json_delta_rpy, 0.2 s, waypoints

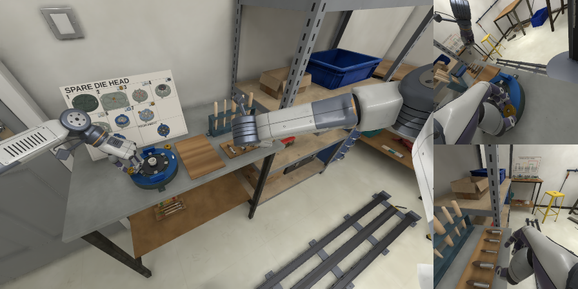R 610 -135 968, 54 17 -82, 30 -95 0, 28, tips 15 17 124, 15 77 125, 6 44 74, -10 40 66, -21 39 59. L 516 314 900, 1 0 -100, 2 100 0, 20, tips 19 -27 124, 24 -64 125, 5 -61 125, -10 -43 56, -22 -42 51. Base. Head 0 43. Camera 135 0 1380, 73 0 -68, 0 -100 0

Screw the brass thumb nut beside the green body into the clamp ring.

{"right": {"position": {"x": -1.3, "y": -0.3, "z": 0.9}, "rotation": {"roll": 0.0, "pitch": -0.1, "yaw": 0.0}, "thumb": {"thumb_x": 0.1, "thumb_y": -0.2, "thumb_z": 0.0}, "index": {"index_x": 0.0, "index_y": 0.1, "index_z": 0.0}, "middle": {"middle_x": 0.0, "middle_y": 0.0, "middle_z": 0.1}, "ring": {"ring_x": -0.1, "ring_y": 0.1, "ring_z": -0.1}, "little": {"little_x": 0.3, "little_y": 0.0, "little_z": 0.0}}, "left": {"position": {"x": -4.1, "y": 0.0, "z": 0.0}, "rotation": {"roll": 0.0, "pitch": 0.5, "yaw": -7.0}, "grip": 0.06, "thumb": {"thumb_x": -8.0, "thumb_y": -30.0, "thumb_z": -12.0}, "index": {"index_x": -3.2, "index_y": 16.3, "index_z": -6.0}, "middle": {"middle_x": 0.1, "middle_y": 12.9, "middle_z": -6.0}, "ring": {"ring_x": -0.2, "ring_y": 0.7, "ring_z": 0.4}, "little": {"little_x": 0.3, "little_y": 0.0, "little_z": -0.1}}, "head": {"pan": -0.1, "tilt": 0.0}}
